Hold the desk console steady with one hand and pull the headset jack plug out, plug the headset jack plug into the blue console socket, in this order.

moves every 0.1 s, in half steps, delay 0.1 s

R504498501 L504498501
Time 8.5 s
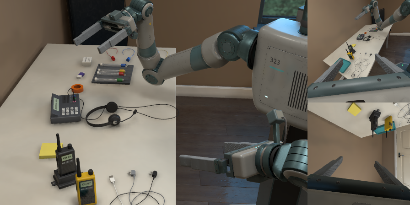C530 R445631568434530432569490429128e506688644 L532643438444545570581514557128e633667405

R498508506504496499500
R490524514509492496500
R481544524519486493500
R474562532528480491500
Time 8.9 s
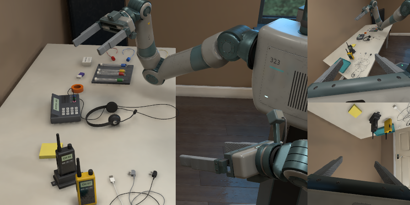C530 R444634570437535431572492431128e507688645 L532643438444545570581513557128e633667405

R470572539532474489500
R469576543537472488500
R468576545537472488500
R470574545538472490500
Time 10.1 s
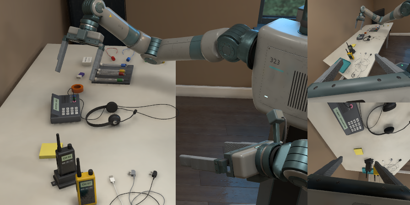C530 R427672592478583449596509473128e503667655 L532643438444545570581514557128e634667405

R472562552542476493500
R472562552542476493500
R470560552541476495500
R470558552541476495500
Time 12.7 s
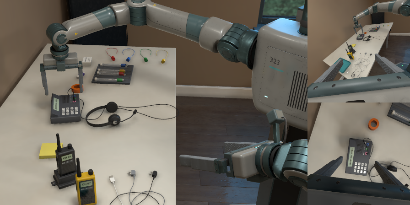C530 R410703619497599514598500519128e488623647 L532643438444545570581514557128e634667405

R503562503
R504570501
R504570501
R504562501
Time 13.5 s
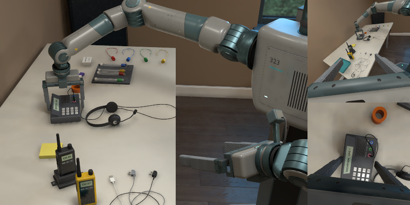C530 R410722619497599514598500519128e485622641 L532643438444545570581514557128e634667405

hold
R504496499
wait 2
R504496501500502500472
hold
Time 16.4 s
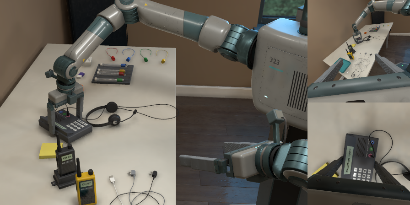C530 R419723583489599509564500577120e480614630 L532643438444545570581514557128e634667405

R577496437500490500500e494488484
R580496440500492500500
R583496443
R585496445500500500500
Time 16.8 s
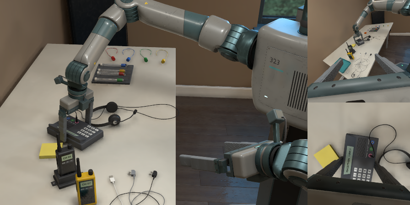C530 R431723572488599508559500581120e479612629 L532643438444545570581514557128e634667405

R586496448500504500500
R585496450500506500500
R587496452500508500500
R587496452500510500500
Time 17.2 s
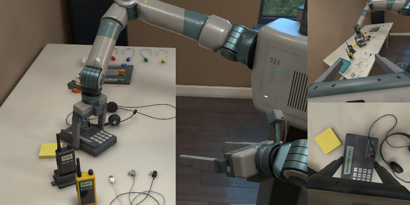C530 R445723563488599508560500580120e478609624 L532643438444545570581513557128e634667405

R587496450500512500500e486484454
R585496450500514500500
R578496452500516500500
R571496456500516500500
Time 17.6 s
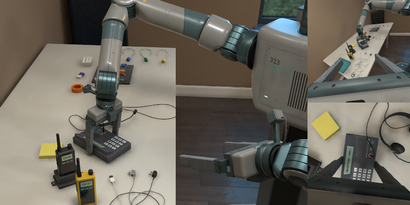C530 R459723555489599509566500575120e476606616 L532643438444545570581514557128e634667405

R557496462500516500500
R545498467500514500500
R530498475500510500500
R522498481500506500500
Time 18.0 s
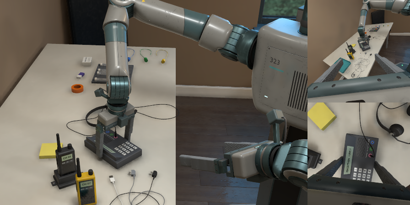C530 R468723549490599510573500569120e474604609 L532643438444545570581514557128e634667405

hold
R508498494498502499500
hold
hold
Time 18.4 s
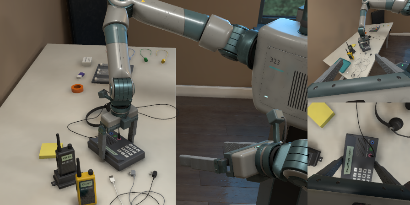C530 R470723547490599511574500567120e474603607 L532643438444545570581514557128e634667405

hold
hold
R502498501500500500510
hold
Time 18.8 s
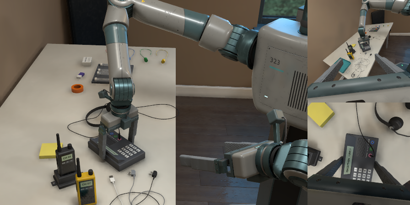C530 R470723547490599511574500567127e474603607 L532643438444545570581514557128e634667405

hold
hold
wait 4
R500498500
R498498499
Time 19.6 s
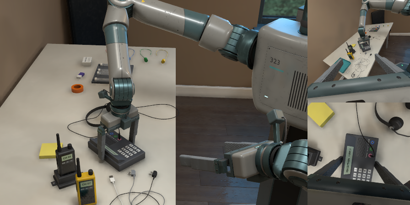C530 R470723547490599511574500567128e474603607 L532643438444545570581514557128e634667405

hold
hold
hold
R504472501 L489510522500498500460
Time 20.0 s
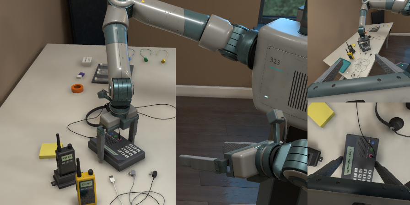C530 R469723547490599511574500567128e474603607 L532643438444545570581514557128e634667405

R504446501498502499500 L476522545501496498460
R504426501490506497500 L461536576500492494460
R504426501483510493500 L451544596500490492460
R505438504476516491500 L444552609500488492460
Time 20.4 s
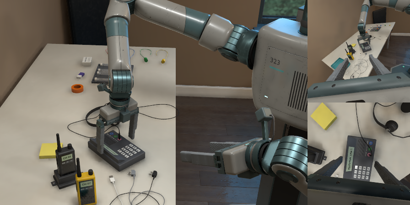C530 R470713547492599507576502565128e477601615 L526648448443547567579511560053e630670408

R508450502470522487500 L441554612502488494460
R510462503467524486500 L441556610502488494460
R509466505465526486500 L443556611502488494487
R508472507464526488500 L443556611502490494500e442538548
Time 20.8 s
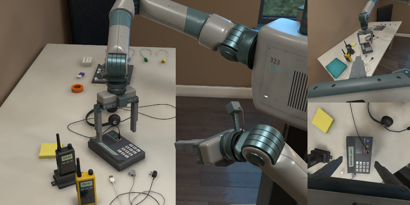C530 R470706547499599489584507554128e483610634 L515658467440549564576508565000e623676413

R510474509464528488500 L443556611502490494500e439538551
R511478514466528488500 L443558611502488494500e438538557
R511482514466528488500 L442558608499488496500e439536559
R511486518467526486500 L442558608499488496500
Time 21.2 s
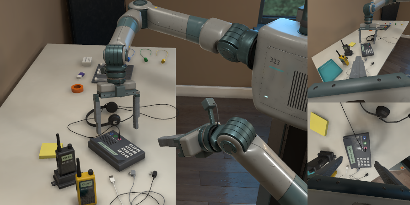C530 R471702549503595468592510538128e493636653 L505668486438551560572504570000e613682422

R511490520468528489500e581668552 L442560608501490496500
R509494526468528489500e588652542 L442560608501490496500
R508496529468530489500 L444560609501490496500
R508498536468532489500 L444560609501488498500
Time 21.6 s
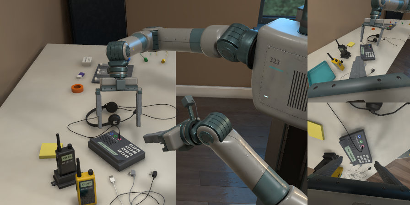C530 R473701553503587450598509520128e507663661 L495679504436552557568502574000e603688434

R508500538469532491500 L442560608501488498500
R507504542469532491500 L442562608501490498500
R506506545469532493500 L442562606501490498500
R504510549469532493500 L444564607501490498500
